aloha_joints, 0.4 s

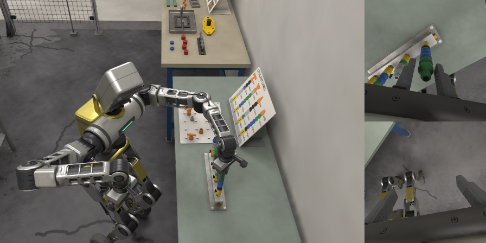R joints -10 121 30 115 -55 92 -143, 335 -315 1094, 0 0 -100, 0 -100 0, 110. L joints 97 16 -93 61 -84 93 30, 558 96 971, 0 0 -100, -25 -97 0, 36. Torso joints 372. Base. Camera 829 -810 2193, -34 63 -70, 86 50 3
[1.702, 0.276, -1.619, 1.057, -1.458, 1.621, 0.527, 0.32, -0.167, 2.108, 0.518, 2.010, -0.959, 1.606, -2.504, 1.00, 0.372, 0.000, 0.000, 0.000]

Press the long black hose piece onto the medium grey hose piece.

[1.794, 0.331, -1.579, 1.089, -1.414, 1.723, 0.515, 0.32, -0.168, 2.110, 0.520, 2.011, -0.958, 1.605, -2.503, 1.00, 0.372, 0.000, 0.000, 0.000]
